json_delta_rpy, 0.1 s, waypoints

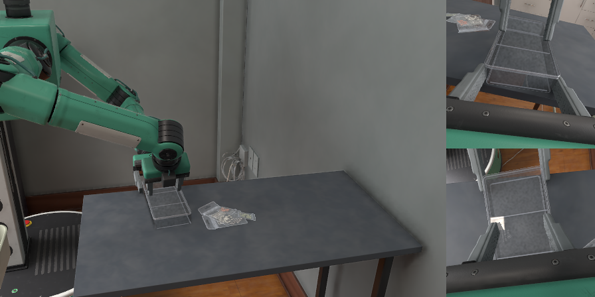R 396 -547 801, 2 49 -87, 100 1 3, 64. L 394 -465 764, 1 -97 -24, -100 -1 0, 94. Camera 233 -1519 1372, 29 86 -42, 95 -30 2

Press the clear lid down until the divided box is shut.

{"right": {"position": {"x": 8.3, "y": -0.5, "z": -22.0}, "rotation": {"roll": -0.1, "pitch": -4.0, "yaw": 0.1}}, "left": {"position": {"x": 0.5, "y": 0.1, "z": 0.1}, "rotation": {"roll": -0.5, "pitch": -0.1, "yaw": 0.0}, "grip": 0.76}}
